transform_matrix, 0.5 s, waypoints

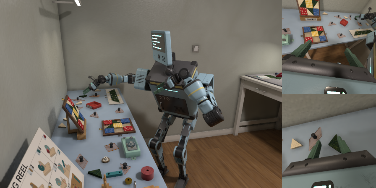R 268 -819 50, 63 -54 -56, -66 -75 -1, 53. L 391 18 249, 27 -80 -54, -94 -34 3, 110. Base. Camera 1535 602 637, -81 -50 -31, -53 85 0
right matrix: 0.417 -0.656 0.629 0.268 -0.379 -0.755 -0.536 -0.819 0.826 -0.015 -0.563 0.050; gripper: 0.053
left matrix: 0.207 -0.939 0.273 0.391 -0.500 -0.342 -0.795 0.018 0.841 0.028 -0.541 0.249; gripper: 0.110
base: 0.000 0.000 0.000

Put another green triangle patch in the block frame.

right matrix: 0.414 -0.662 0.625 0.269 -0.377 -0.749 -0.544 -0.834 0.829 -0.010 -0.560 0.028
left matrix: 0.207 -0.939 0.273 0.391 -0.500 -0.342 -0.796 0.018 0.841 0.028 -0.541 0.249
